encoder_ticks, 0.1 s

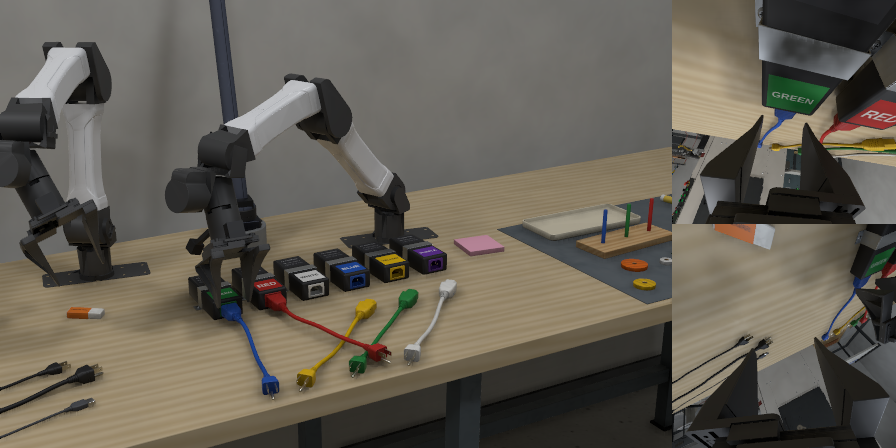R joints -24 -10 117 54 58 -25, 332 -342 122, 47 36 -80, -18 93 32, 75. L joints 58 44 62 60 119 64, 359 -97 45, 52 7 -85, -16 99 -2, 52. Camera 1884 -395 719, -90 29 -33, 31 95 -1
1770,1938,3375,2661,2711,1768,75,2712,2547,2758,2729,3397,2781,52

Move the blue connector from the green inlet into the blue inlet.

1770,1938,3375,2661,2711,1768,75,2712,2570,2758,2727,3389,2785,52
